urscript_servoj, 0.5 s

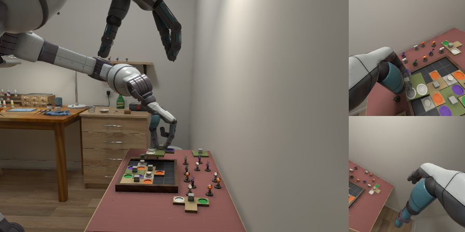R joints 83 43 -27 123 54 -114 45, 652 -233 1214, 0 0 -100, 100 0 0, 119, tips 21 -14 152, 30 130 154, 6 130 155. L joints 89 56 -83 114 47 -60 69, 692 170 882, -8 -19 -98, -100 2 7, 4, tips 21 -39 153, 24 -74 155, 9 -54 87. Torso joints 474. Base. Camera 726 -764 1181, 1 98 -19, 100 -1 3
servoj([1.4419, 0.7557, -0.4692, 2.1478, 0.9399, -1.9909, 0.7932]) # right
rq_move(0) # right
set_thumb([0.021, -0.014, 0.152]) # right
set_index([0.030, 0.130, 0.154]) # right
set_middle([0.006, 0.130, 0.155]) # right
servoj([1.5604, 0.9782, -1.4401, 1.9934, 0.8196, -1.0391, 1.2090]) # left
rq_move(245) # left
set_thumb([0.021, -0.039, 0.153]) # left
set_index([0.024, -0.074, 0.155]) # left
set_middle([0.009, -0.054, 0.087]) # left
set_torso([0.474])
set_base([0.000, 0.000, 0.0000])

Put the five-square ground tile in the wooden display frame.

servoj([1.4431, 0.7558, -0.4689, 2.1485, 0.9401, -1.9917, 0.7935]) # right
servoj([1.4961, 0.9594, -1.4421, 1.9642, 0.7230, -1.0369, 1.2871]) # left
rq_move(255) # left
set_thumb([0.021, -0.042, 0.152]) # left
set_index([0.024, -0.071, 0.154]) # left
set_middle([0.008, -0.054, 0.087]) # left
